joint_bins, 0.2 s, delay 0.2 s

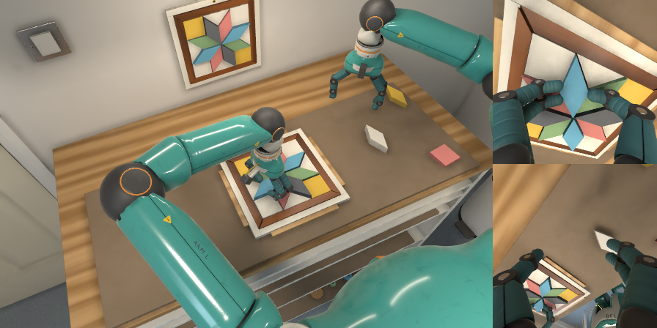R joints 114 65 -64 83 -81 104 -2, 569 -226 130, 0 1 -100, -68 -74 0, 95, tips 0 -57 145, 12 55 146, -12 56 147. L joints 133 55 -99 108 -72 73 97, 468 80 36, 1 1 -100, 93 37 1, 32, tips 0 26 129, 12 -23 130, -12 -23 131. Torso joints 391. Base. Camera 42 270 778, 56 -18 -81, -39 -92 -6

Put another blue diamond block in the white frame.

128 128 128 128 128 128 128 193 128 128 128 128 128 128 128 128 128 128 128 128 128 128 128 128 75 128 130 128 128 126 128 128 126 128 128 128 128 128
